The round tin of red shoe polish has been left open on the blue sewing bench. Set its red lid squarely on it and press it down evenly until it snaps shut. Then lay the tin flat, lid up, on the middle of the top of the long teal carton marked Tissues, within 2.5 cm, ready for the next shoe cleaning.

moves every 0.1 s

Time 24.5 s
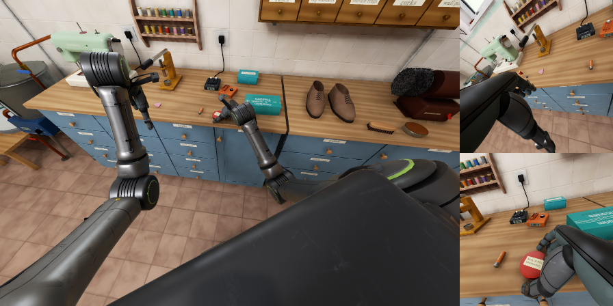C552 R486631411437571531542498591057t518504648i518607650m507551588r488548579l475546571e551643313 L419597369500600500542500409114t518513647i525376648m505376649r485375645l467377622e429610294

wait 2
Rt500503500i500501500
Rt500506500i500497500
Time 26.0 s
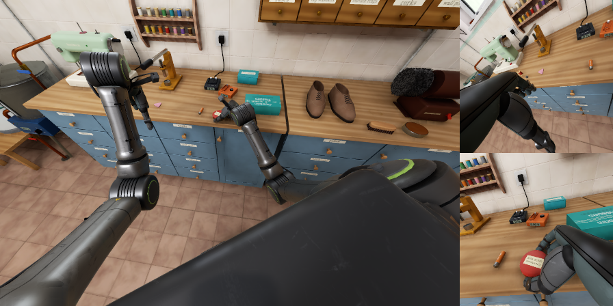C552 R486632411437571531542499591041t518515648i518598649m507551582r489548573l475547566e551643313 L419597369500600500542500409114t518513647i525376648m505376649r485375645l467377622e429610294

Rm500500496r500500497l500500497
Rm500500496r500501497l500500497
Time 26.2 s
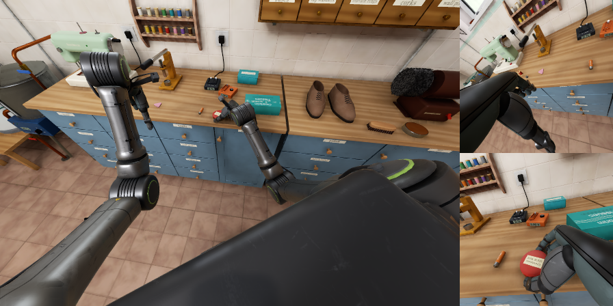C552 R486632411437571531542499591041t518515648i518598649m507552579r489548571l475547565e551643313 L419597369500600500542500409114t518513647i525376648m505376649r485375645l467377622e429610294

R500497499
R500495499t501514498m500501497r500501497l500501497
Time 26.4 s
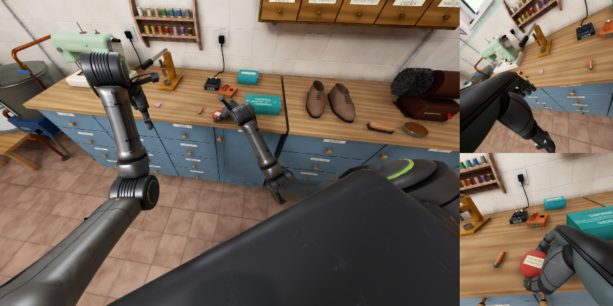C552 R486632411437571531542499591041t517515648i518598649m507552577r489549570l475547563e551643313 L419597369500600500542500409114t518513647i525376648m505376649r485375645l467377622e429610294

R499492499
R499489498
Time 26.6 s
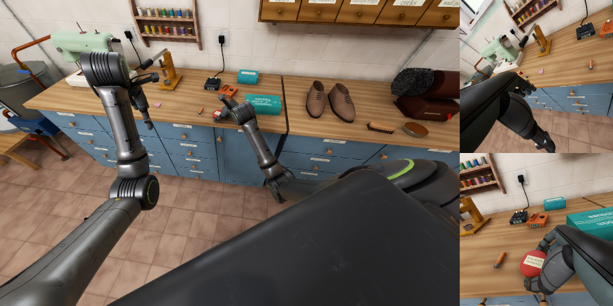C552 R486630411437571531542499591042t517515648i518598649m507552576r489549568l475548561e551643313 L419597369500600500542500409114t518513647i525376648m505376649r485375645l467377622e429610294

R499486498m500501498r499501498l500501499
R500483498
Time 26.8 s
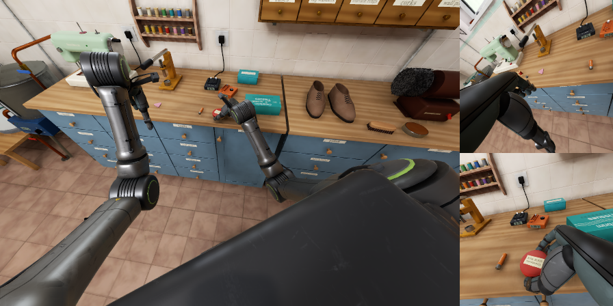C552 R486628411437571531542499591042t518515648i518598649m507553575r488549567l474549561e551643314 L419597369500600500542500409114t518513647i525376648m505376649r485375645l467377622e429610294

R501477499
R503471500r500502499l500501500
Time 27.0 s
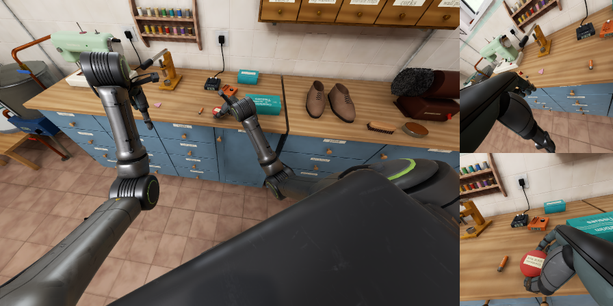C552 R487625411437571531543498591042t518515648i518598649m507553574r488550567l474549561e551641316 L419597369500600500542500409114t518513647i525376648m505376649r485375645l467377622e429610294

R509466502
R517463504
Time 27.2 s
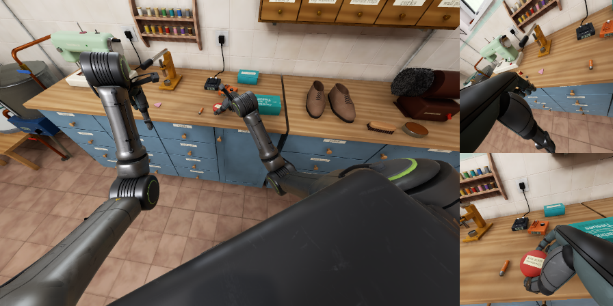C552 R488619411437571531543498591042t518515648i518598649m507553574r488551566l474550561e552639320 L419597369500600500542500409114t518513647i525376648m505376649r485375645l467377622e429610294

R528465508500502500500
R540471511500504500500
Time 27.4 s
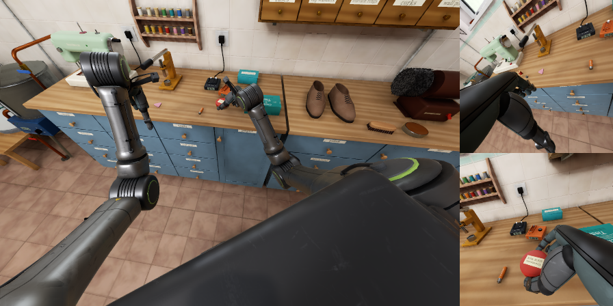C552 R493613413437571532544498590042t518515648i518598649m507553574r488551566l474550561e557635325 L419597369500600500542500409114t518513647i525376648m505376649r485375645l467377622e429610294

R548480514500505500500
R553488515500506500500
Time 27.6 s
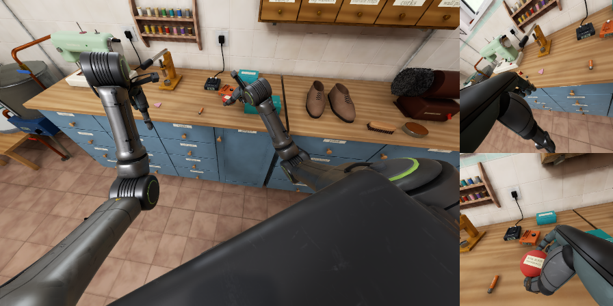C552 R502610416438571533547499589042t518515648i518598649m507553574r488551566l474550561e566632329 L419597369500600500542500409114t518513647i525376648m505376649r485375645l467377622e429610293

R554494516500507500500
R554497515501507500500
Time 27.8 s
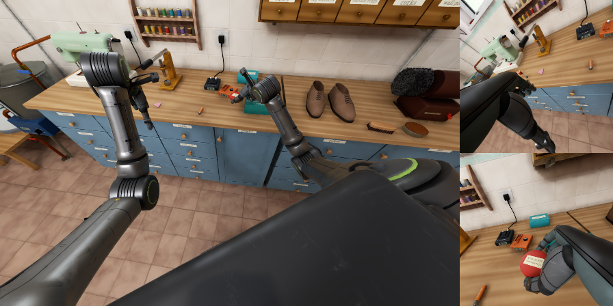C552 R511609419440571536550499587042t518515648i518598649m507553574r488551566l474550561e576628330 L419597369500600500542500409114t518513647i525376648m505376649r485375645l467377622e429610293

R552499514500507499500
R548499513500507499500
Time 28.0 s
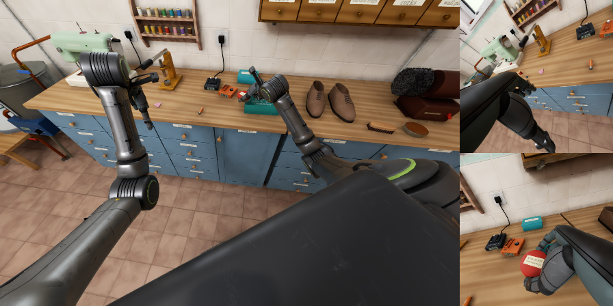C552 R520609421442571538554498584042t518515648i518598649m507553574r488551566l474550561e585625330 L419597369500600500542500409114t518513647i525376648m505376649r485375645l467377622e429610293

R544499513500506500500
R540500512501505500500
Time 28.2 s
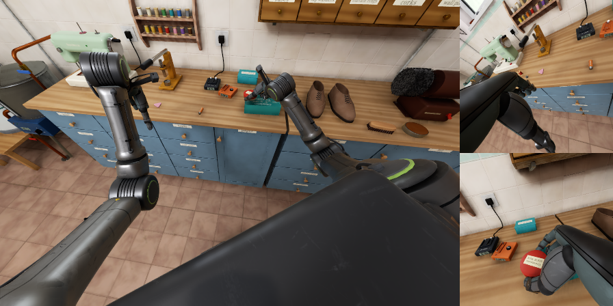C552 R528610424443571540557498582042t518515648i518598649m507553574r488551566l474550561e593622330 L419597369500600500542500409114t518513647i525376648m505376649r485375645l467377622e429610293

R536500510501504500500
R532501508500504500500
